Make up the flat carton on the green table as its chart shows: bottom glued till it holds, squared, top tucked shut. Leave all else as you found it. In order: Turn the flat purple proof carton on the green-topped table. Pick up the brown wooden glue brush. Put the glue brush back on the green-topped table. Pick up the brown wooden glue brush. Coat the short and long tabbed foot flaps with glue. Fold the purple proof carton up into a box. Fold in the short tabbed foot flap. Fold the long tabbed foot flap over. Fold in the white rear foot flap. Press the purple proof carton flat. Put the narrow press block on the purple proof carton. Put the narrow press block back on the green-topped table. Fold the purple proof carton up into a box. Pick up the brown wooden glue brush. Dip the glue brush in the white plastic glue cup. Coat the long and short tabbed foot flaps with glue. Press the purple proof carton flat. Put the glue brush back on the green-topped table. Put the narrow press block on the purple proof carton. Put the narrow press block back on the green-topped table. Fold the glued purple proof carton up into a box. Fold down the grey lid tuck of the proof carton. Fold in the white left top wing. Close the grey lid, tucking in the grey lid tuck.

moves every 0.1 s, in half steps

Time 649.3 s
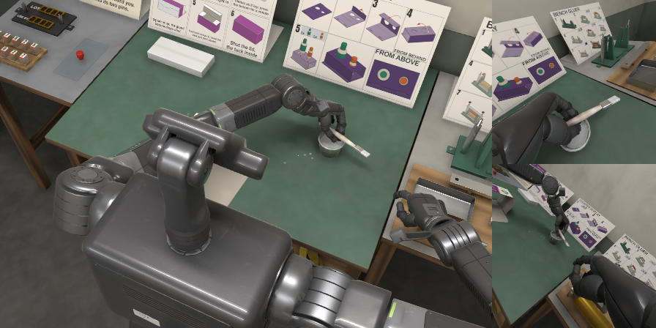C554 R599761396493598521503479598000t532578595i529610621m505540564r490538559l478537554e612689291 L570779472527590467422500437000t515458623i523446625m506446624r490458560l479460555e469737435

L489502510489498490500
L490502507489498490500
L490502507489498492500
L492500506
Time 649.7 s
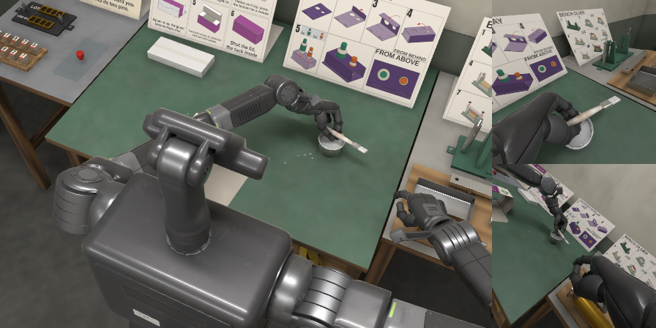C554 R599761396493598521503479598000t532578595i529610621m505540564r490538559l478537554e612689291 L568780473533586461423500436000t515458623i523446625m506446624r490458560l479460555e468738435

hold
hold
hold
L497490499
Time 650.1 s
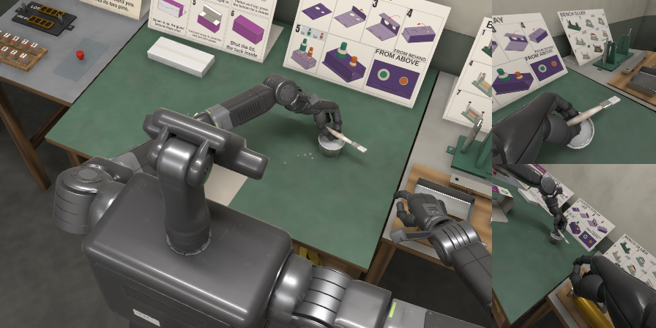C554 R599761396493598521503479598000t532578595i529610621m505540564r490538559l478537554e612689291 L568780474533586461423500436000t515458623i523446625m506446624r490458560l479460555e468738435

L496484502
L490482507
L483484515
L473490522
